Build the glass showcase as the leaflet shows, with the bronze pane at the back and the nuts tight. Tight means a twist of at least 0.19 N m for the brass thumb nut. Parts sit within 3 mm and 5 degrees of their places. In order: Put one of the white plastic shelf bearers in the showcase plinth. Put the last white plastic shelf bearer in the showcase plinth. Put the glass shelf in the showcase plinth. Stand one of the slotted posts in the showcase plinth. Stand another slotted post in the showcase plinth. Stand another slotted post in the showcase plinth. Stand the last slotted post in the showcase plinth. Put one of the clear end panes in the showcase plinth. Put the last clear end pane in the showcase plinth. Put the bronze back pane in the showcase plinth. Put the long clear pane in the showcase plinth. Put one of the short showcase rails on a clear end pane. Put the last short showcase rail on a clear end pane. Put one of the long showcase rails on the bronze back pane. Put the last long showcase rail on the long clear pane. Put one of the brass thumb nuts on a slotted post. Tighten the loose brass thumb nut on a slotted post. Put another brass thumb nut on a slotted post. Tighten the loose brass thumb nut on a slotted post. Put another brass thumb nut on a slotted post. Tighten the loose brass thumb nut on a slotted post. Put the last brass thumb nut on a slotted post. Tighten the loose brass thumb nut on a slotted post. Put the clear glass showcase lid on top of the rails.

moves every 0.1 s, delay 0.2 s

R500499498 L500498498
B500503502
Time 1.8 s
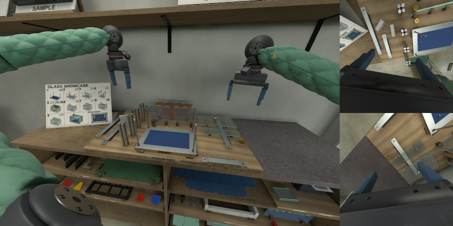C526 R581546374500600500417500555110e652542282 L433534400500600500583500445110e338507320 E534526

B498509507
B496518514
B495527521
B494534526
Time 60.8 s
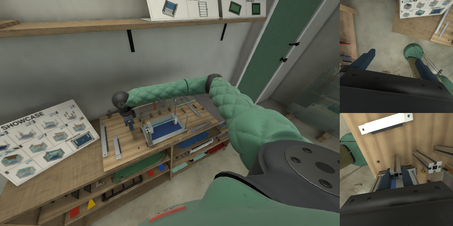C543 R437638362500600500454500589026e560578392 L314527258500600500589500545110e337501137 E473543

R502466499
R502452499
R501443500e496471505
R502440502
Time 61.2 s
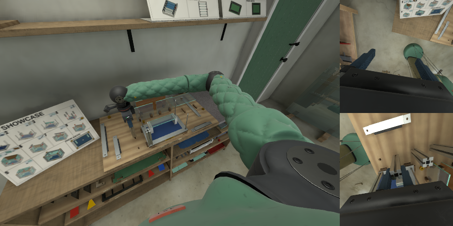C543 R438628362500600500454500589026e560575392 L314527258500600500589500545110e337501136 E473543

R506442509
R510445518
R516452529
R520462537
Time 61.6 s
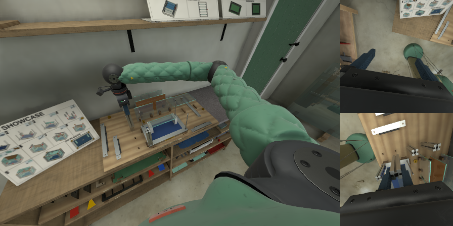C543 R439603365500600500454500589026e561562394 L315527258500600500589500545110e337501137 E473543

R521472540
R518483535
R511498521501500500500
R504509506
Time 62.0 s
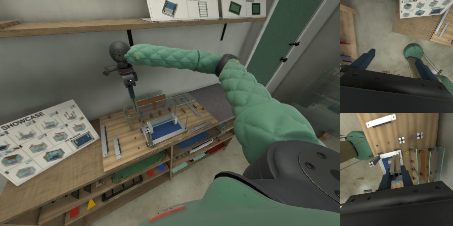C543 R446589381500600499454501589026e570554394 L315527258500600500589500545110e337501136 E473543

R501509499
hold
hold
hold
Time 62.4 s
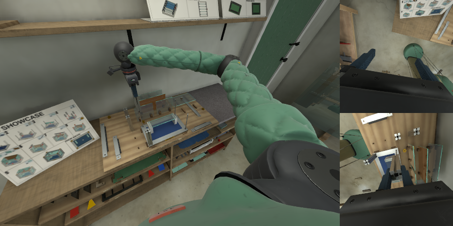C543 R448591384500600500454500589026e573555393 L314527258500600500589500545110e337501136 E473543

hold
hold
R501503499
R501508499
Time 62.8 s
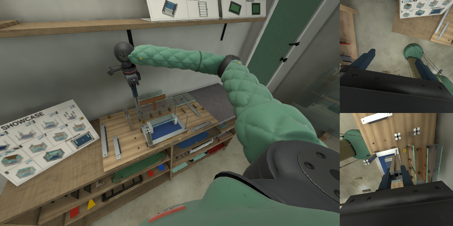C543 R448591384500600500454500589026e573555393 L314527258500600500589500545110e337501136 E473543

R501513500
R502516500e496508500
R502521499e498509500
R502525499
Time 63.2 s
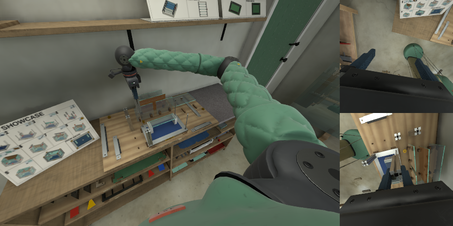C543 R448596385500600500454500589026e573557393 L314527258500600500589500545110e337501136 E473543

R502528499
R501526500
R501527500
R501527499
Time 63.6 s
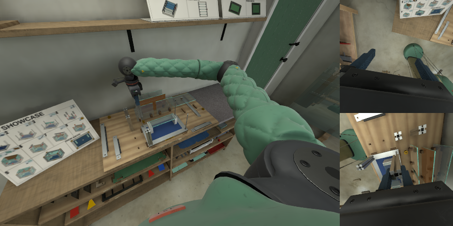C543 R448608384500600500454500589026e574561393 L314527258500600500589500545110e337501136 E473543

R502527499
R502526499
R502526499
R501524500
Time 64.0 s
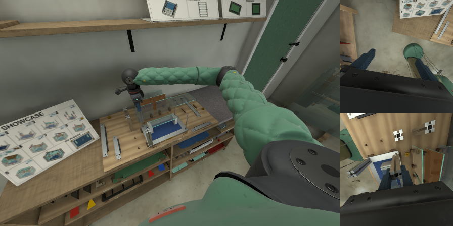C543 R448620384500600500454500589026e574567392 L314527258500600500589500545110e337501136 E473543

R501518500
R501513499
R502508499
R502507499
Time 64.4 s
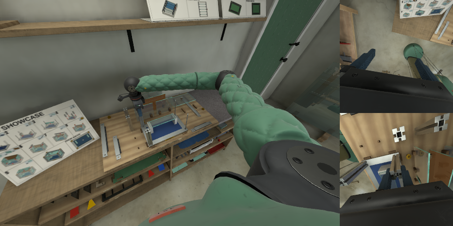C543 R448630384500600500454500589026e574573391 L314527258500600500589500545110e337501136 E473543

Re495499501
R501500500
R501499500
hold
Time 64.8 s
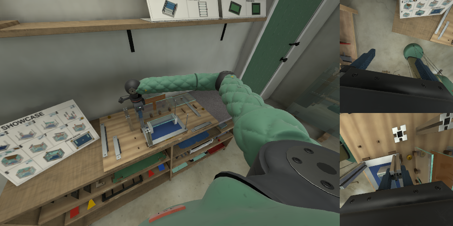C543 R448633384500600500454500589026e574574391 L314527258500600500589500545110e337501136 E473543

R502499499500500500518
hold
hold
hold
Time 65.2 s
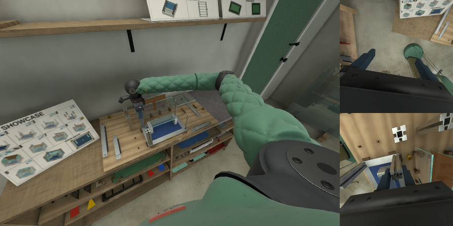C543 R448633384500600500454500589042e574573391 L314527258500600500589500545110e337501136 E473543

R501498500
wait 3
R501494499
R501487499
R500476499
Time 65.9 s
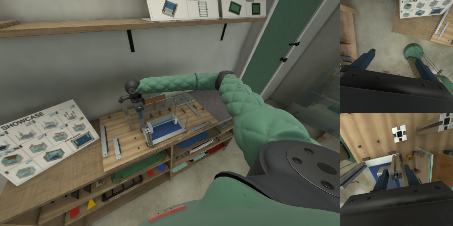C543 R448633384500600500454500589044e574573391 L314527258500600500589500545110e337501136 E473543

R495470499500500500504
R479480496
R465496493
R463508493
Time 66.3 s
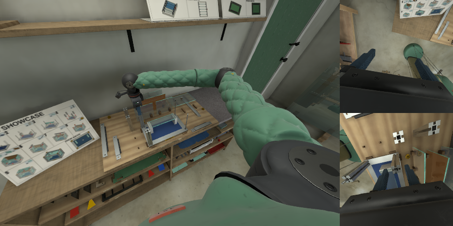C543 R445623384500600500454500589048e573570392 L314527258500600500589500545110e337501136 E473543

R469514495
R480512496
R489506497
R497501498
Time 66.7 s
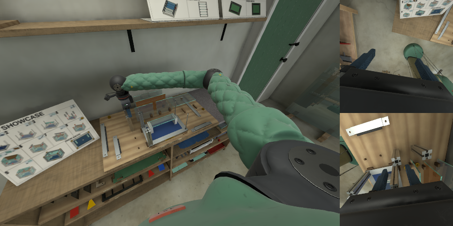C543 R430628382501600500454501589048e558572393 L314528258500600500589500545110e337501136 E473543

hold
hold
R500499500
hold
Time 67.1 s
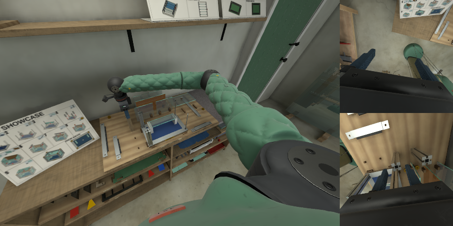C543 R428629381500600500454500589048e554573393 L315527258500600500589500545110e337501136 E473543

hold
R501504499
R501509499
R501514500
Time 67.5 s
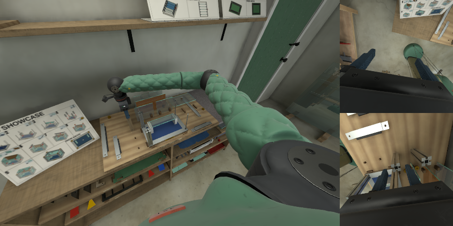C543 R428629381500600500454500589048e554573393 L315527258500600500589500545110e337501136 E473543

R501517500
R501515499
R502511499
R502505499
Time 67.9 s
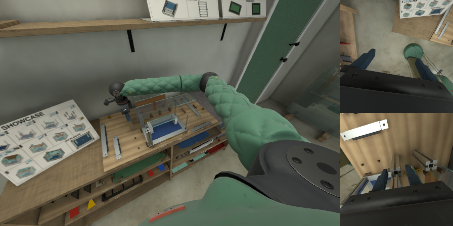C543 R428636381500600500454500589048e554576393 L315527258500600500589500545110e337501136 E473543

hold
hold
R501498500500500501460
R501499500500500501460
R501499500500500500460
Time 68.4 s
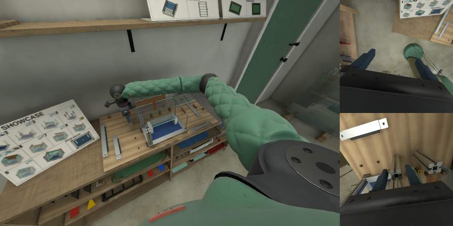C543 R428638381500600500454500589048e554578392 L315527258500600500589500545110e337501136 E473543

R501499499500500500475
hold
R502499500
hold
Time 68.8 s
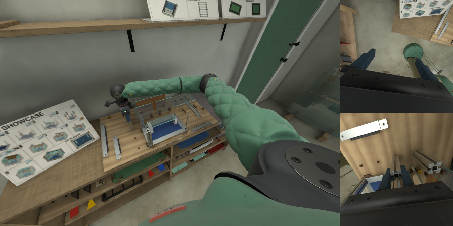C543 R428638381500600500454500589026e554578392 L315527258500600500589500545110e337501136 E473543

hold
hold
R501491500
R501481500
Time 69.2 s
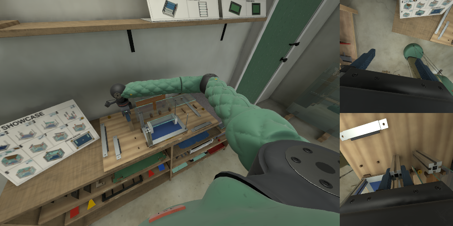C543 R428638381500600500454500589026e554578392 L315527258500600500589500545110e337501136 E473543

R501465499
R502452499
R502441499e493472504
R502441499e493469504
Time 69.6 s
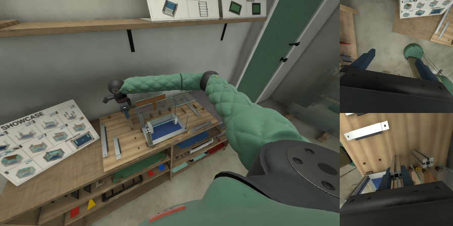C543 R428628381500600500454500589026e554574393 L315527258500600500589500545110e337501136 E473543

R502438499e492470503
R506443499
R521450499
R538461499
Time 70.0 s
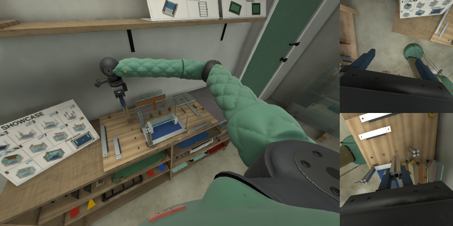C543 R428603381500600500454500589026e554561395 L315527258500600500589500545110e337501136 E473543

R552477499
R559491499
R562496499
R561497499
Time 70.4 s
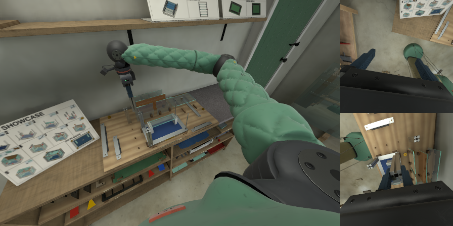C543 R445589381499600500454499589026e567554394 L315527258500600500589500545110e337501136 E473543

R558497499e552498486
R559497499e554497482 Le498496506
R560496498
R561496498
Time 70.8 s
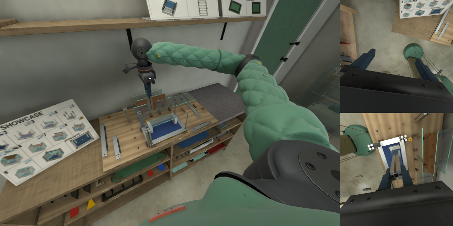C543 R471586380499600500454499589026e592552388 L314526258500600500589500545110e337500136 E473543

R560498498
R560496499
R560497499
R559497499e550496463
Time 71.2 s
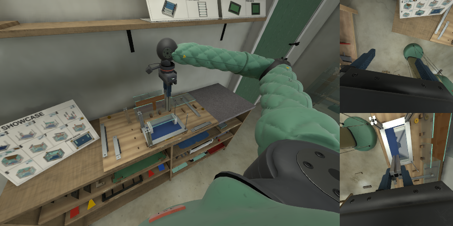C543 R497587380499600500454499589026e618554377 L314527258500600500589500545110e336501136 E473543

R553500499e543495464
R545505499
R528511499
R510514500
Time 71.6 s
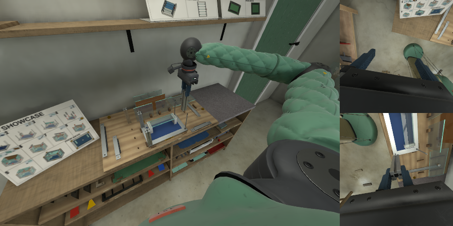C543 R520587380499600500454500589026e641552360 L314527258500600500589500545110e336501137 E473543

R500509501
hold
hold
hold
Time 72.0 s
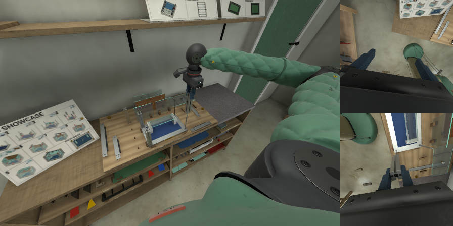C543 R524592380500600500454500589026e647553354 L313527259500600500589500545110e336501137 E473543

hold
hold
R501499499
hold
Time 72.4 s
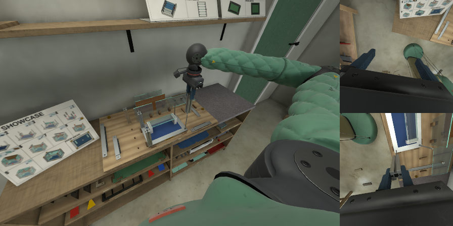C543 R525591380500600500454500589026e647553354 L314527258500600500589500545110e336501137 E473543

hold
hold
R501498498
hold
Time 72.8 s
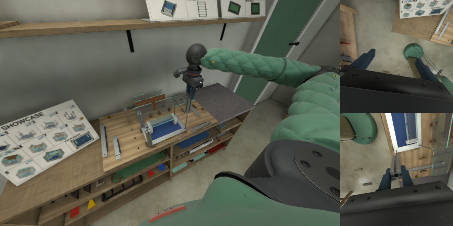C543 R525592380500600500454500589026e647553354 L313527259500600500589500545110e336501137 E473543

R501501499
R502506499
R502511499
R501515499
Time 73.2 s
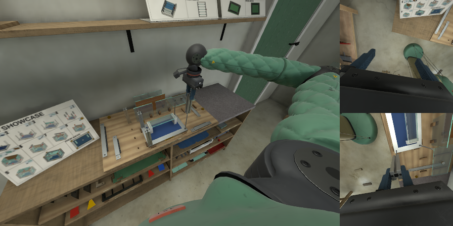C543 R524592380500600500454500589026e647553354 L313527259500600500589500545110e336501137 E473543

R501520499
R501524499
R501526500
R501527499
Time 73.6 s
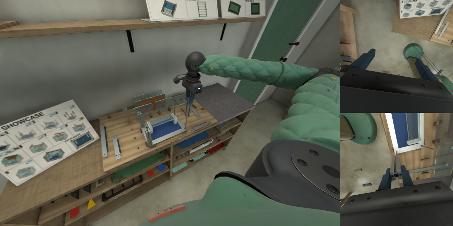C543 R525600380500600500454500589026e648555353 L313527259500600500589500545110e336501137 E473543

R501527499
R501527499
R501526499
R501527499e497503503
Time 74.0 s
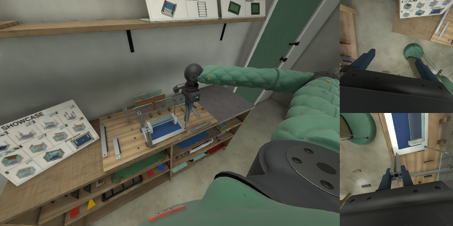C543 R525613380500600500454500589026e648558353 L313527259500600500589500545110e336501137 E473543

R501526500e495504504
R501524500
R501521499
R501515499
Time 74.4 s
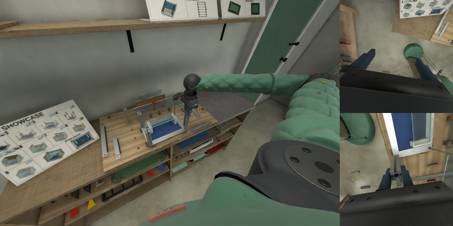C543 R524625380500600500454500589026e648560353 L313527259500600500589500545110e336501137 E473543

R501510499
R501508499
R501505499
hold
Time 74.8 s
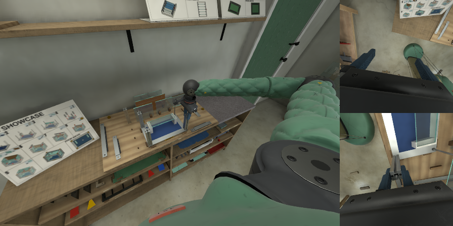C543 R525632380500600500454500589026e647562353 L313527259500600500589500545110e336501137 E473543

R501499499
hold
hold
R501499499500500500518
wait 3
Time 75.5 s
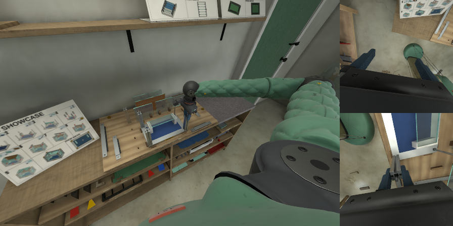C543 R525633380500600500454500589026e647563353 L313527259500600500589500545110e336501137 E473543

hold
hold
R501492499
R501484499
R500470500
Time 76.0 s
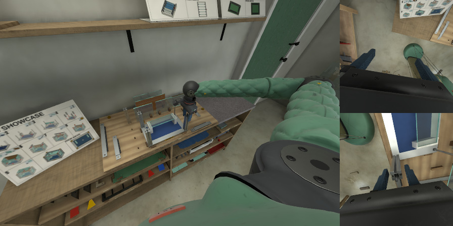C543 R525633380500600500454500589044e647563353 L313527259500600500589500545110e336501137 E473543

R496461501500500500504
R477468504
R457483508e460505538
R445494510e446508545
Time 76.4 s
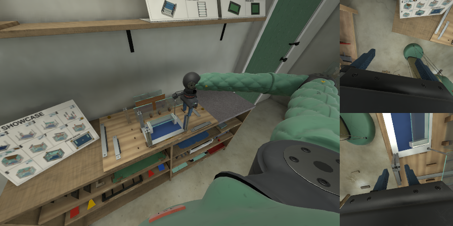C543 R522620380500600500454500589045e647560354 L313527259500600500589500545110e336501137 E473543

R442498511e443509543
R443501510e444511538
R443500509e442509535
R445499509
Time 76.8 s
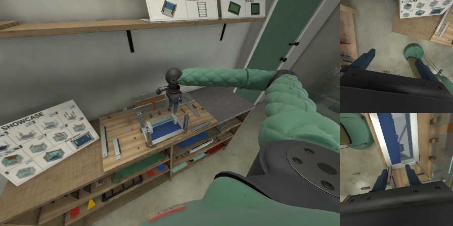C543 R499618385500600499454501589048e627563370 L313528259500600500589500545110e336501137 E473543

R446499509
R445500510
R443501511
R444501511
